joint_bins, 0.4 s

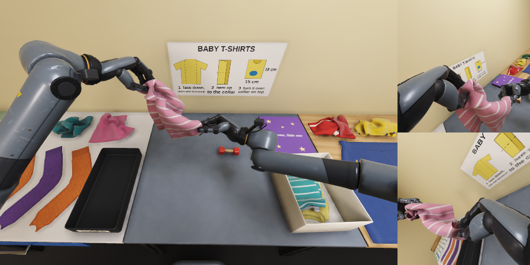R joints 43 60 -77 104 39 26 117, 538 -7 311, -25 97 4, 96 25 -11, 0, tips 15 38 124, 24 50 125, 6 51 125, -13 48 121. L joints 22 53 -4 129 68 -65 30, 554 149 459, 13 -47 -87, -87 36 -33, 0, tips 18 -45 120, 25 -62 124, 6 -61 125, -13 -55 121. Torso joints 776. Base. Head 0 49. Camera 128 0 748, 66 0 -75, 0 -100 0

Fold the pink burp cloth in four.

174 152 95 140 104 109 158 1 128 128 128 128 128 128 128 128 128 128 128 128 114 125 136 124 136 129 132 0 128 128 128 128 128 128 128 128 128 128 128 128 128 128 128 128 128 128
